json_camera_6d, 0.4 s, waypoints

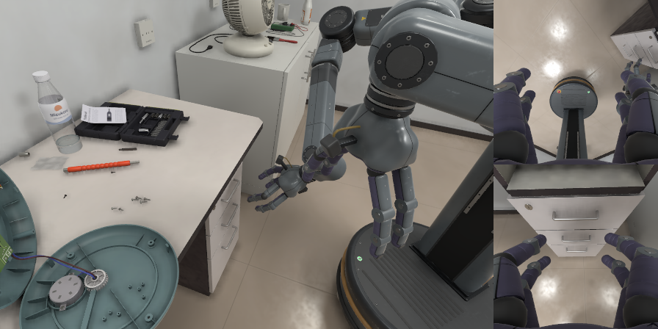R 50 95 989, -72 35 59, 33 -58 74, 100, tips 22 -59 176, 22 59 176, -22 59 176, -22 -59 176. L 172 64 479, -5 78 63, -43 -59 69, 151, tips 22 88 176, 22 -88 176, -22 -88 176, -22 88 176. Camera 798, 5 -78 -63
{"right": {"position": [0.050, 0.095, 0.989], "rotation": [-0.605, -0.736, -0.303, 0.331, -0.579, 0.745], "gripper": 0.100, "thumb": [0.022, -0.059, 0.176], "index": [0.022, 0.059, 0.176], "middle": [-0.022, 0.059, 0.176], "ring": [-0.022, -0.059, 0.176]}, "left": {"position": [0.172, 0.064, 0.479], "rotation": [-0.904, 0.233, -0.360, -0.425, -0.587, 0.689], "gripper": 0.151, "thumb": [0.022, 0.088, 0.176], "index": [0.022, -0.088, 0.176], "middle": [-0.022, -0.088, 0.176], "ring": [-0.022, 0.088, 0.176]}}

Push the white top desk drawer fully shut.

{"right": {"position": [0.063, 0.096, 0.983], "rotation": [-0.606, -0.736, -0.303, 0.335, -0.581, 0.742], "gripper": 0.100, "thumb": [0.022, -0.060, 0.176], "index": [0.022, 0.060, 0.176], "middle": [-0.022, 0.060, 0.176], "ring": [-0.022, -0.060, 0.176]}, "left": {"position": [0.172, 0.064, 0.479], "rotation": [-0.904, 0.232, -0.360, -0.425, -0.587, 0.689], "gripper": 0.151, "thumb": [0.022, 0.088, 0.176], "index": [0.022, -0.088, 0.176], "middle": [-0.022, -0.088, 0.176], "ring": [-0.022, 0.088, 0.176]}}
